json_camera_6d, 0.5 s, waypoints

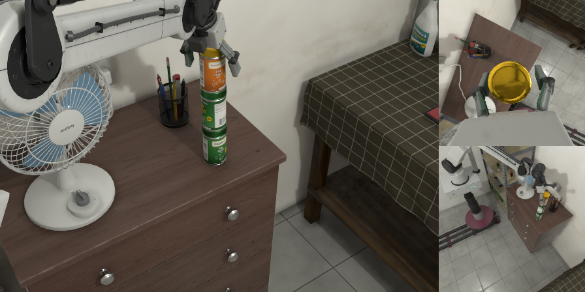R -15 -178 1209, 14 47 87, 93 24 -27, 95. Camera 955, -1 -74 -67
{"arm": {"position": [-0.015, -0.178, 1.209], "rotation": [0.335, -0.850, 0.405, 0.932, 0.238, -0.273], "gripper": 0.095}}

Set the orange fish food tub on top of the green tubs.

{"arm": {"position": [-0.031, -0.187, 1.144], "rotation": [0.335, -0.851, 0.405, 0.932, 0.237, -0.274], "gripper": 0.095}}
